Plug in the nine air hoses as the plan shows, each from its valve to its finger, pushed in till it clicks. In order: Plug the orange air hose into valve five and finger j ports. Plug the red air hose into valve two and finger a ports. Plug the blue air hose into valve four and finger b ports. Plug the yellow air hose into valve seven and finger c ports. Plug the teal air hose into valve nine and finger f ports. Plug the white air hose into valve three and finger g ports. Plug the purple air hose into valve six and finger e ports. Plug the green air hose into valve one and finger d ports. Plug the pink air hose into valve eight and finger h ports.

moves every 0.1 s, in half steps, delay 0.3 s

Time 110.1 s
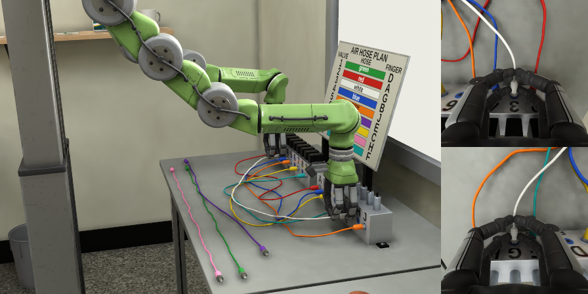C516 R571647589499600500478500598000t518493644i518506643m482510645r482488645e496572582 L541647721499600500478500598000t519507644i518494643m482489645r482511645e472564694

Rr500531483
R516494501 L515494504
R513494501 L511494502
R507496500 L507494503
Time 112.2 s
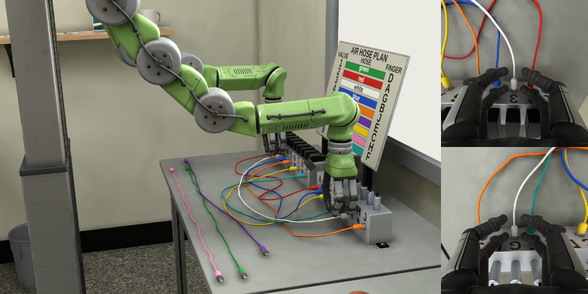C516 R570641588500600500480500598020t518482647i518518647m482519647r482482646e492575582 L539641721501600500476500597021t519518647i518482647m482482647r482518647e467566693

R440500473499548503500 L413500521498446501500
R438500470499550503500 L407500523501446502500
R438498470500550500500 L402500523501446502500
R436500471500548500500 L402502523499446503500
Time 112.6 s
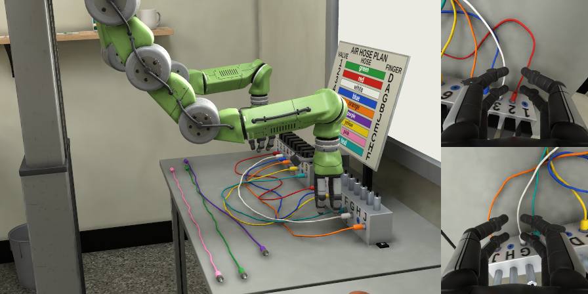C516 R561640584501600500507500600019t518483647i518518647m482518647r482482646e483581580 L527639723501600500448501585020t519518647i518482647m482482647r482518647e456572691

R438502472499548503500 L405502524498446501500
R438504472499548503500 L406504526500446500500
R438508470500548500500 L405510524499446503500
R436512471500548500500 L405514524499446503500
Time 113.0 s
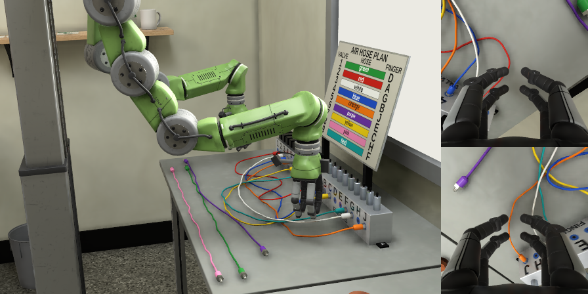C516 R548639578501600500542499591019t518483647i518518647m482518647r482482646e470587577 L507639728501600500419501558019t519518647i518482647m482482647r482518647e440577688

R436518471499548503500 L405518524501446502500
R439522471499548503500 L405522521501446502500
R445524472500548500500 L414524520500446500500e467502477
R449524479500546500500 L425524518498448501500
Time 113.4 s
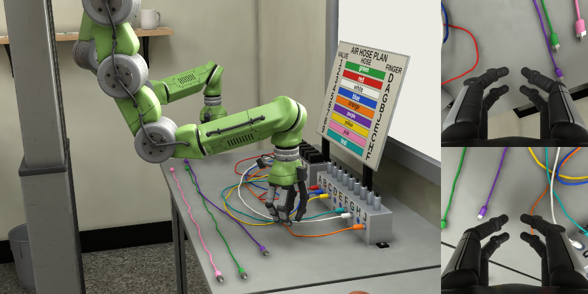C516 R535641572501600500572499570019t518483647i518518647m482518647r482482646e458591576 L487641733501600500403501522019t519518647i518482647m482482647r482518647e428581683

R462522483498540501500 L443520512501456502500
R475518488498530501500 L461518510501466502500
R487512495500518500500 L479512505501480502500
R493508497 L492506503501492502500
